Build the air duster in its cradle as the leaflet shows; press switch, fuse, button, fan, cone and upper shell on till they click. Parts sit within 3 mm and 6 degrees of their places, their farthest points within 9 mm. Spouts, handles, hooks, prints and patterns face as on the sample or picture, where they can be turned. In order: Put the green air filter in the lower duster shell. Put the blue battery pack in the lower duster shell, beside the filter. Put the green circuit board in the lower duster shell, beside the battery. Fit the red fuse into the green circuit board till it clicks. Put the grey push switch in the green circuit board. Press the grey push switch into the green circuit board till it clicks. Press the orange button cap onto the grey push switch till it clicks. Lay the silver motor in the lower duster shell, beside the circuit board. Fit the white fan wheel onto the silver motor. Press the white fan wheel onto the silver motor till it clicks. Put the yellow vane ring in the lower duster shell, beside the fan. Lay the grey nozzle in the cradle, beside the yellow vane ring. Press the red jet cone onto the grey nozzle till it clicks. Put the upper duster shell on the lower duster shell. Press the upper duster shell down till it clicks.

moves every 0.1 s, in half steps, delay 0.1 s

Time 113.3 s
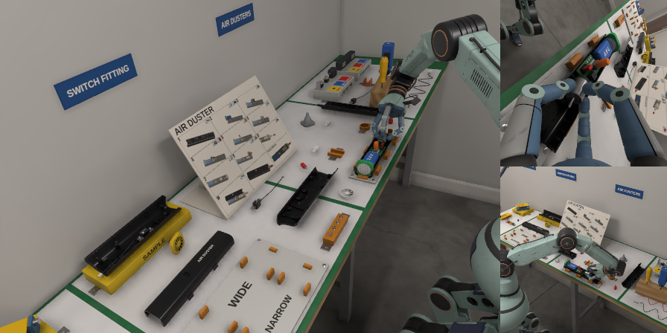C534 R594658520454555431412460527017t500478646i507503644m483511646e626576490

Rt500497500i503501500m497501500
Rt500495500i505503500m496502500
Rt500493500i514509501m494502500
Ri513509502
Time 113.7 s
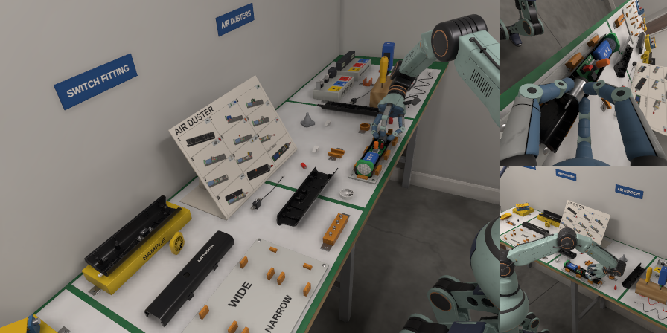C534 R594658520454555431412460527022t500475646i509503644m481513646e626576490

Rt500493501i511508502
Rt500494502m496501501
Rt500497502i503503501
Ri501500501m499500501
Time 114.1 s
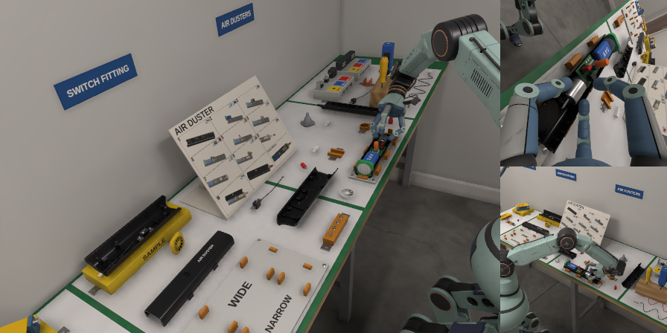C534 R594658520454555431412460527036t500473645i522512646m479513646e626576490

R500496500
R502488500t500498501
R508480501
R516474501t500502500i501501500m499501500
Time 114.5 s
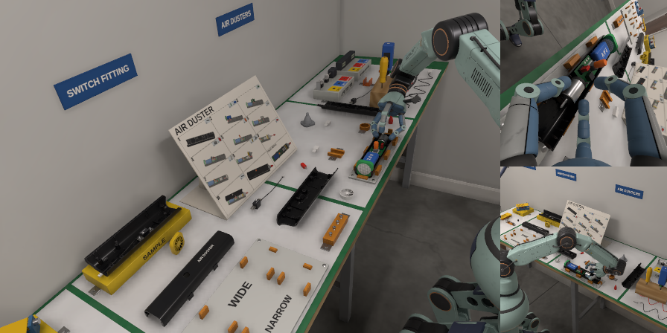C534 R594656520454555431412460527038t500471647i523513647m478513646e626575490

R522472504
R522474504
R514484503m499500500
R504494500
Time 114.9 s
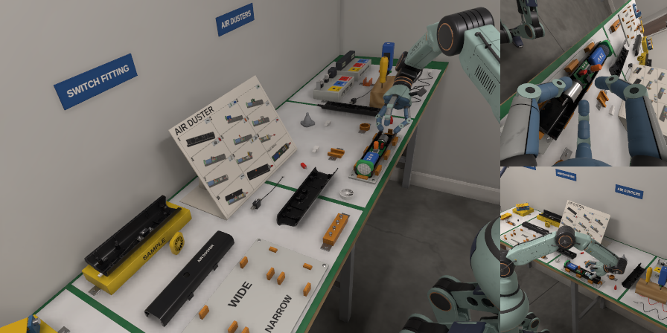C534 R599650520453556431412460527039t500472647i524514647m477514646e628572489

hold
hold
R492474495508498503500t500493500i506504500m494504500
R481452487520494503500
R464454475536488507500
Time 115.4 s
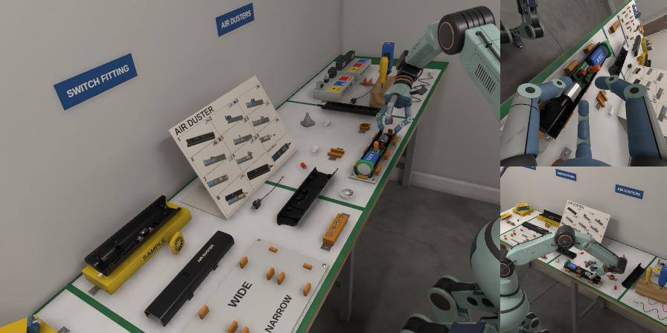C534 R599650520454556431412460526039t500472647i524514647m476514646e628570488

R450474466550482508500
R447490462556478506500
R447494462556476504500
R447496462554476502500
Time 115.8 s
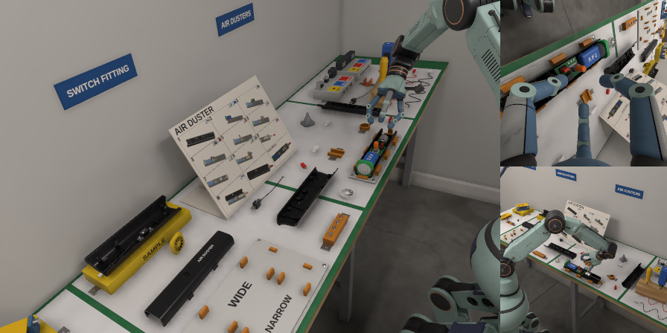C534 R588642514458575449413450499053t500466647i530517647m470517647e622550473

R447496462554474502500
R449498458554472498500
R451498456552472496500
R453498455553470494500
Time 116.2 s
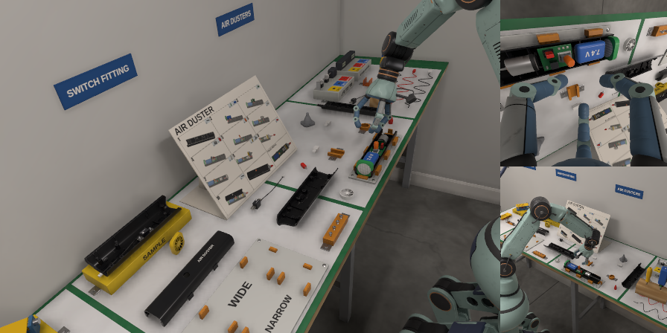C534 R577642506465590475417458463053t500466647i530517647m470517647e617535454

R455498453551470490500
R459498451549470487500
R462500449549470486500
R469500452545474485500
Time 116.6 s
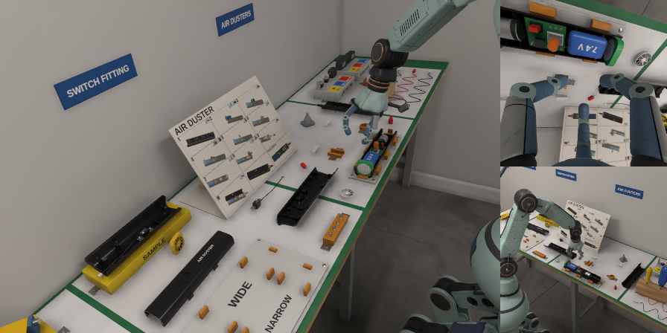C534 R568642497474597504427483433053t500466647i530517647m470517647e617526436

R473498454539476485500
R475500454535476483500
R477502454533478482500
R479502454533478482500
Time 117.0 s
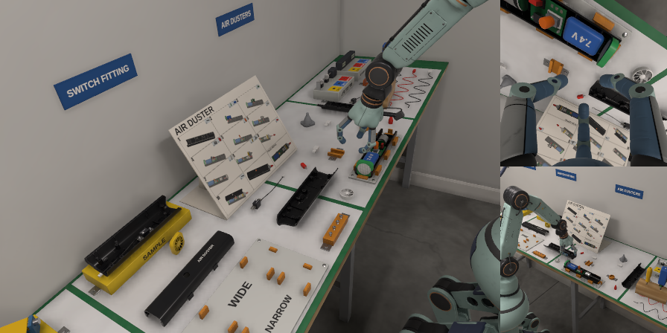C534 R562642488482595527439511421053t500466647i530517647m470517647e618523427

R482502451536476479500
R478502444540474473500
R476506442542476469500
R474512440544476467500
